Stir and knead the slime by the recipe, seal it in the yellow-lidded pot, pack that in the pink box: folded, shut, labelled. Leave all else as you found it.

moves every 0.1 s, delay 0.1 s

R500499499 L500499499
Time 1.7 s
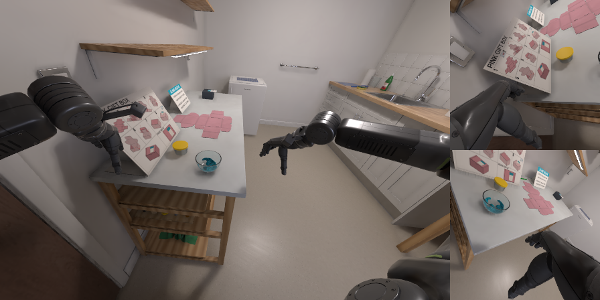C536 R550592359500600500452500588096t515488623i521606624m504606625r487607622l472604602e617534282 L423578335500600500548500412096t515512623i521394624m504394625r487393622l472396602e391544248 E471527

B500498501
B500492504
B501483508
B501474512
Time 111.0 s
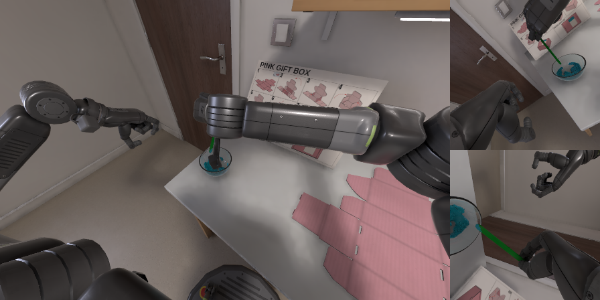C547 R487569349534554577408500540000t515540623i522551625m507550625r490543556l478542551e567541278 L429581337505600507438509422022t516479607i516427608m506456574r490460566l478461559e366566261 E524538

R506509497
R510519496
R514524495
R515522496
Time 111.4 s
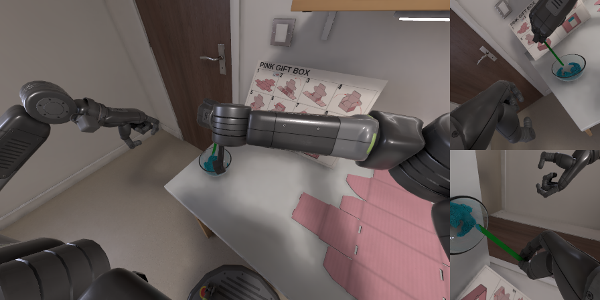C547 R490576348534554577408500540000t515540623i522551625m507550625r490543556l478542551e571545277 L429581337505600507438509422022t516479607i516427608m506456574r490460566l478461559e366566260 E524538

R512519497
R508514498
R505511499
R505511500t501526487 L500499499
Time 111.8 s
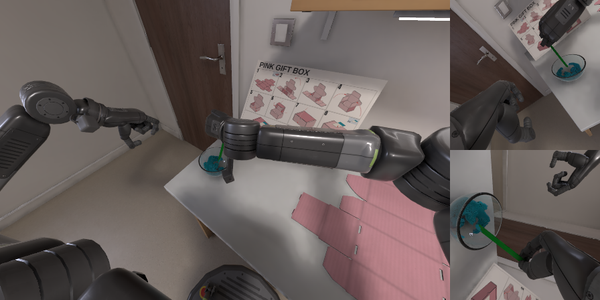C547 R493582348533554577408500540000t515540623i522551625m507550625r490543556l478542551e574549277 L429581337505600507438509422022t516479607i516427608m506456574r490460566l478461559e366566260 E524538

R506511500
R506510500
R501506504
R496501510
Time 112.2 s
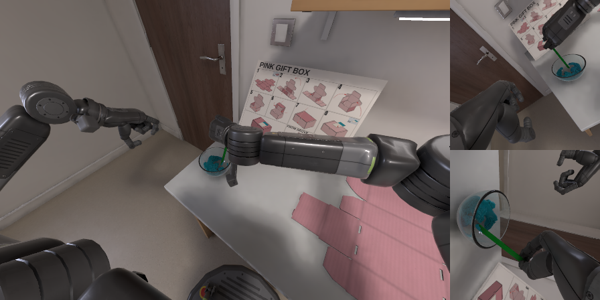C547 R495587349534554577408500540000t515540623i522551625m507550625r490543556l478542551e575553276 L429581337505600507438509422022t516479607i516427608m506456574r490460566l478461559e366566260 E524538

R491499511
R489499508
R486499502
R486498499
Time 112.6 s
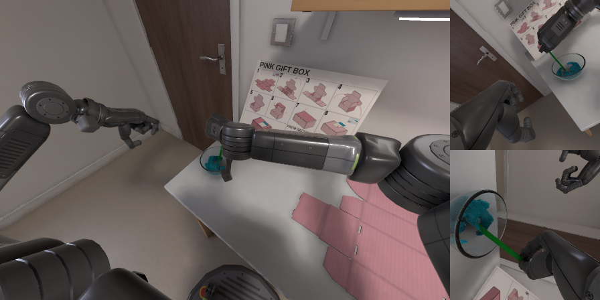C547 R491587352534555577408500540000t515540623i522551625m507550625r490543556l478542551e570553278 L429581337505600507438509422022t516479607i516427608m506456574r490460566l478461559e366566260 E524538

R486498494e487497503
R489499490
R493499486
R497499484
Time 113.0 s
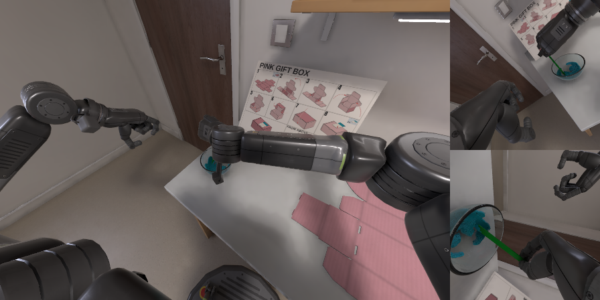C547 R486588349534554577408500540000t515540623i522551625m507550625r490543556l478542551e567553279 L429581337505600507438509422022t516479607i516427608m506456574r490460566l478461559e366566261 E524538

R501498484
R505499485
R510499488
R513499491e512506497
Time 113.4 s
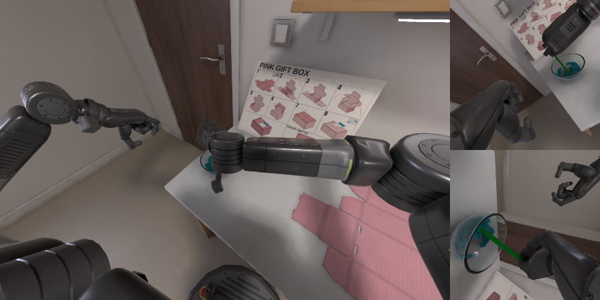C547 R487587343533554577408500540000t515540623i522551625m507550625r490543556l478542551e570553278 L429581337505600507438509422022t516479607i516427608m506456574r490460566l478461559e366566261 E524538

R515499495e513513496
R515500499e512511496
R515499504e509504497
R512499508
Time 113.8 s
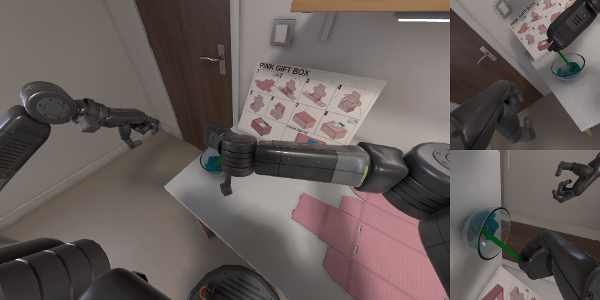C547 R493587343533554577408500540000t515540623i522551625m507550625r490543556l478542551e575557276 L429581337505600507438509422022t516479607i516427608m506456574r490460566l478461559e366566261 E524538

R509498512
R505498513
R500499514
R495499513
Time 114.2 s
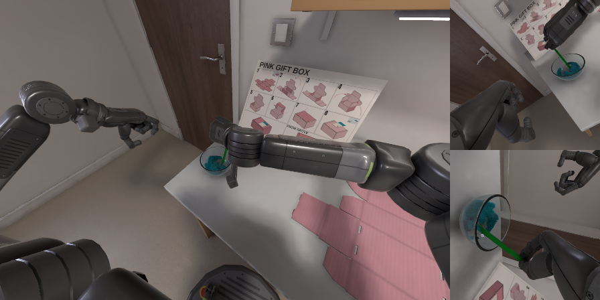C547 R495587349534554577408500540000t515540623i522551625m507550625r490543556l478542551e575556276 L429581337505600507438509422022t516479607i516427608m506456574r490460566l478461559e366566260 E524538

R491499510
R488499507
R486499502
R486499499
